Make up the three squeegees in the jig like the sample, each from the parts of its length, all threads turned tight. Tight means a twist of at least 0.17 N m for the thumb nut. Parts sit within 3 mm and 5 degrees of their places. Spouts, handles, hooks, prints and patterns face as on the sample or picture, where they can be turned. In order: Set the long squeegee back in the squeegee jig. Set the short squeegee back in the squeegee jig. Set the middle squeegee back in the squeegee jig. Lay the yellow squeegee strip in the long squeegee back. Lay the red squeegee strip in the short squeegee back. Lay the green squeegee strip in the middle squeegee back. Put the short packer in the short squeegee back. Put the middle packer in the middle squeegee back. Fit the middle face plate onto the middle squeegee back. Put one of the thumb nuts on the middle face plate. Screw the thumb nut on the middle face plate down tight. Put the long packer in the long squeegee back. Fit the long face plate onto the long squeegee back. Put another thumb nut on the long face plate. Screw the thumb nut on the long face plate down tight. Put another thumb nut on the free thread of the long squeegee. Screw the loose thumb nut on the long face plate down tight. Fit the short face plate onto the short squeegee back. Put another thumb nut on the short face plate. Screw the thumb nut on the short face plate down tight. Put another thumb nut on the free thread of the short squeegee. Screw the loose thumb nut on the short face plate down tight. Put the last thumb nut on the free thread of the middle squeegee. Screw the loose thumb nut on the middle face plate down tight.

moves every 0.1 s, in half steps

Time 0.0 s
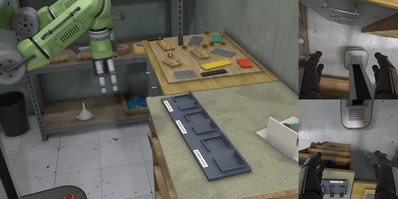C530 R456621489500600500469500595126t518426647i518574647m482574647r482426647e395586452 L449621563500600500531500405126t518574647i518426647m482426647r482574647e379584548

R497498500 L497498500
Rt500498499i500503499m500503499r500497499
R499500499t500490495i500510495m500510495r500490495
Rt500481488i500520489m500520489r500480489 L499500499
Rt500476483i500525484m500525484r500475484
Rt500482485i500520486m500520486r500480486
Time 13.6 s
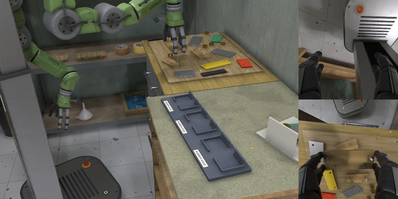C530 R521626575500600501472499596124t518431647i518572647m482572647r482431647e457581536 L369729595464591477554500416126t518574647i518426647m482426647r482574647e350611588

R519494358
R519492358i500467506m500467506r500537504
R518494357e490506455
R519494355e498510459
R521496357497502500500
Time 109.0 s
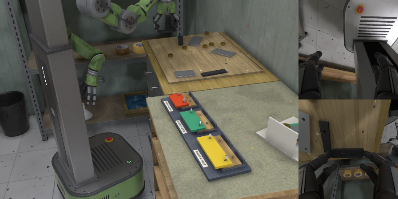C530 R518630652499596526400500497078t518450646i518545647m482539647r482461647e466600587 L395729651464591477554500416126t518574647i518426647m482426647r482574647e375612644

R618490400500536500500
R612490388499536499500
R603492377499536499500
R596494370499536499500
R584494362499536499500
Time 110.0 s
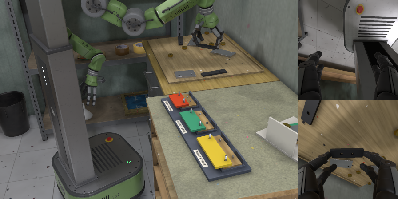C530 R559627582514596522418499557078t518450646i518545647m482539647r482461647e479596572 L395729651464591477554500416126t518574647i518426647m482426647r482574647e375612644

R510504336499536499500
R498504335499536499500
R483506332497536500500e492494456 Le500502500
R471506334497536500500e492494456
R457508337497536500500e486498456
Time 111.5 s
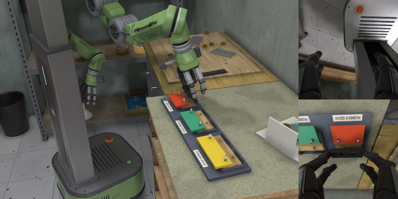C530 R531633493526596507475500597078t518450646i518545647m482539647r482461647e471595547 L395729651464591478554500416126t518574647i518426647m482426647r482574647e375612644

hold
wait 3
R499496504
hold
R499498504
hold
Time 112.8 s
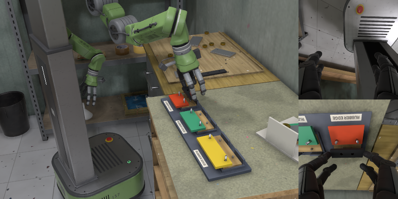C530 R531635494526596506475500597078t518450646i518545647m482539647r482461647e471596548 L395729651464591478554500416126t518574647i518426647m482426647r482574647e375612644

R499524504
R499524501
R499518501
R499512501
R499506501
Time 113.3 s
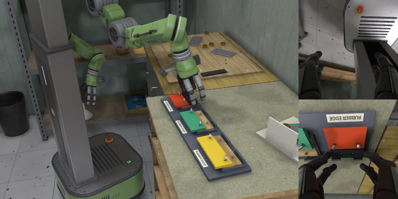C530 R531640494525597506475500597078t518450646i518545647m482539647r482461647e470599549 L395729651464591478554500416126t518574647i518426647m482426647r482574647e375612644

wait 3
Rt500502500i500497500
Rt501500500i500500501
Rt500499500i500501500m500501500r500499500
Rt500498500i500502500m500502500r500498500
Rt500497500i500502500m500503500r500497500
Rt500497500i500503500m500504500r500496500
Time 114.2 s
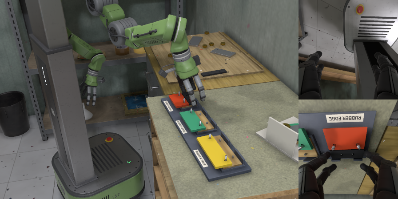C530 R531640494525597506475500597082t518448646i518547647m482540647r482459647e470599549 L395729651464591478554500416126t518574647i518426647m482426647r482574647e375612644

Rt500495500i500506500m500511500r500489500
Rt500498500m500512500r500489500
Rt500501501
Rt500503500
hold
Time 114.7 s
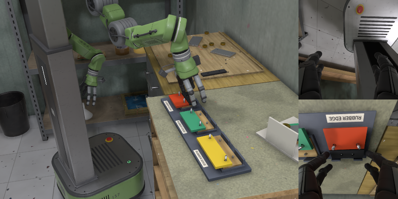C530 R531640494525596506475500597089t519447647i518552647m482553647r482448647e470599549 L395729651464591478554500416126t518574647i518426647m482426647r482574647e375612644

hold
R499494501
R499488501
R500476503
R500464503
R500460500
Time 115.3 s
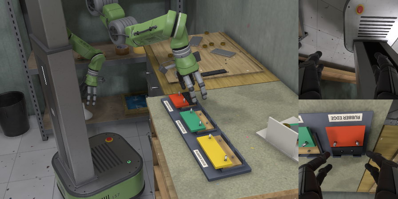C530 R532636494526596506475500597089t519448646i518552647m482553647r482448647e470597549 L395729651464591478554500416126t518574647i518426647m482426647r482574647e375612644

R499468501
R499478501
hold
hold
hold
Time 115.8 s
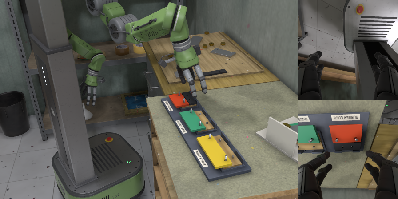C530 R532631494525596506475500597089t519448646i518552647m482553647r482448647e471595548 L395729651464591478554500416126t518574647i518426647m482426647r482574647e375612644

R500498506500504500500t500495500i500505500m500505500r500494500
R505496513500510500500t500489500i500511500m500511500r500489500
R515492531500526500500t500489500i500511500m500511500r500489500
R527488550500542500500
R540484577500562500500t500497500
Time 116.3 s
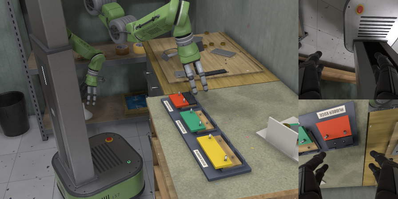C530 R536630501526597500498500600111t519436647i518563647m482564647r482437647e470597552 L395729651464591478554500416126t518574647i518426647m482426647r482574647e375612644

R550484595500578500500
R558490608501590501500
R561496610503594500500
R562506609501594499500
R559514603501590499500
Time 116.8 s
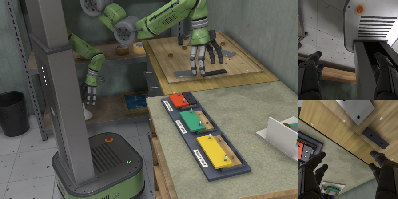C530 R551629528518597481570501571112t519435647i518564647m482564647r482436647e474602563 L395729651464591478553500416126t518574647i518426647m482426647r482574647e375612644

R553516592501580499500
R544518578501568499500
R533516559501552499500
R522510541501536499500
R510504524501520499500
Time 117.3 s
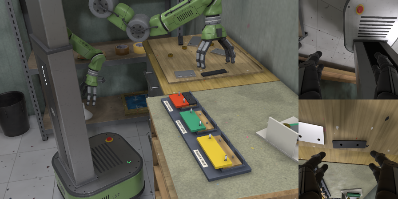C530 R560633544508596475596500529112t519435647i518564647m482564647r482436647e484602568 L396729651464591478554500416126t518574647i518426647m482426647r482574647e375612644

R505502513501510499500
hold
hold
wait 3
R497498497
hold
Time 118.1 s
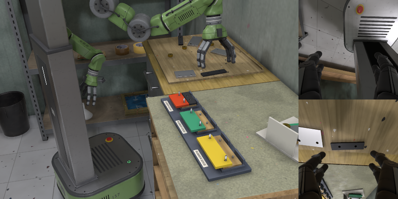C530 R561633545507597475596500527112t519435647i518564647m482564647r482436647e485602569 L395729651464591478554500416126t518574647i518426647m482426647r482574647e375612644

hold
hold
R499504501
R497512500
R497522500
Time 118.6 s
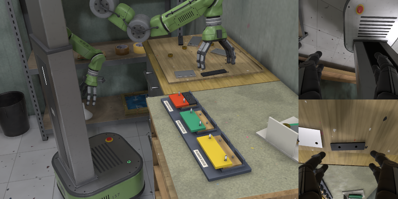C530 R560635544507597475596500527112t519435647i518564647m482564647r482436647e485602569 L395729651464591478554500416126t518574647i518426647m482426647r482574647e375612644

R497530500
R499534501
R497534500500500500500
R497528500
R497518500
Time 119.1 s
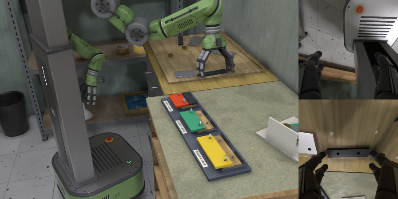C530 R560643544507597475596500527112t519435647i518564647m482564647r482436647e483606569 L395729651464591478554500416126t518574647i518426647m482426647r482574647e375612644

R499508501
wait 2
Ri500501499
Rt500504500i500499499m500498499r500502499
Rt500506500i500493500m500493500r500507500
Ri500494500m500490499r500509499
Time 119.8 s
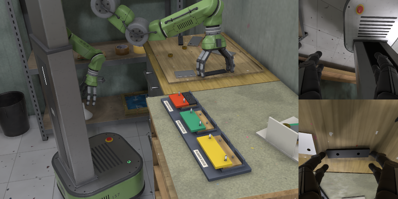C530 R560643544507597475596500527112t518436646i518564646m482562647r482439647e483606569 L395729651464591478554500416126t518574647i518426647m482426647r482574647e375612644

R497502500i500493501m500495500r500505500
Ri500493501m500496500r500504500
Rt500504500i500493500
Rt500504500
Ri500498501
Rt500504502i500493502m500494501r500506501
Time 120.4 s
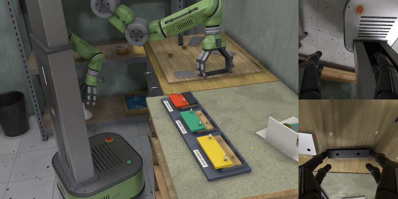C530 R560643544507597475596500527104t518440646i518559645m482555647r482445647e483606569 L395729651464591478554500416126t518574647i518426647m482426647r482574647e375612644

hold
Rt500505501i500491501m500493500r500506500
R499494501r500504500
R497480500
R499462499
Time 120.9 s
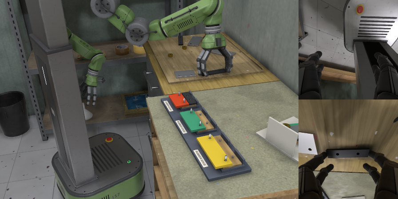C530 R560642545507597475596500527102t518440646i518558646m482547647r482452647e483605569 L395729651464591478554500416126t518574647i518426647m482426647r482574647e375612644

R497450497i500493501m500501500r500499500
R496448490500494500500t500504501i500495501m500502500
R491452478500488500500m500503500r500498500
R486466451500474500500t500503500r500497499
R480478423500460500500i500496501m500502500
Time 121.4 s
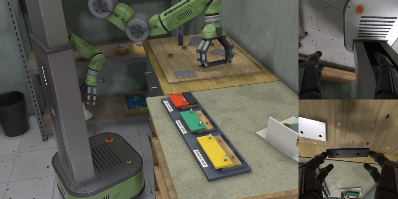C530 R559631539510597476593500536102t518440647i518559646m482549647r482451647e484601567 L395729651464591477554500416126t518574647i518426647m482426647r482574647e375612644

R472482393500444500500m500502500r500498500
R466484373499434501500
R464488364499428501500
R463492362499426499500
R463498359499424499500t500504501i500493501m500497500r500503500
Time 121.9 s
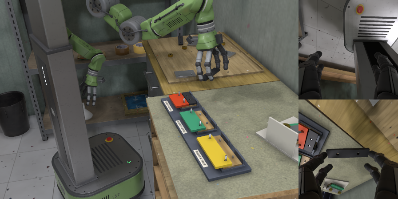C530 R551627508521597486558499582103t518440646i518559646m482551647r482449647e480600554 L395729651464591478554500416126t518574647i518426647m482426647r482574647e375612644

R463504359499424499500t500505501i500492501r500504500
R466510365497426500500t500507501i500490501m500495500r500505500
R466514368497430500500
R470516383497438500500t500506500i500492500m500499500r500501500
R475514402499446499500t500505500i500493500r500499500
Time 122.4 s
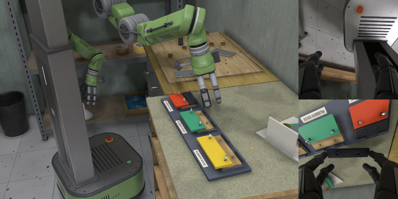C530 R543631474526597501498499600101t518441646i518558647m482547647r482453647e482590532 L395729651464591478554500416126t518574647i518426647m482426647r482574647e375612644

R481510427499460499500m500502500r500498500
R486506451497472500500t500504501i500494501
R494504475497484500500m500502500r500498500
R498500490499492501500
hold
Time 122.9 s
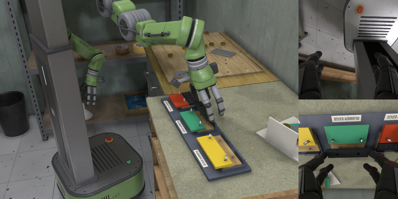C530 R540633461525597507475499597102t518441646i518559646m482549647r482451647e483584522 L395729651464591478554500416126t518574647i518426647m482426647r482574647e375612644

Ri500494501m500501500
R500500503
R499500501499500499500r500499500
Rm500501500
R499498501
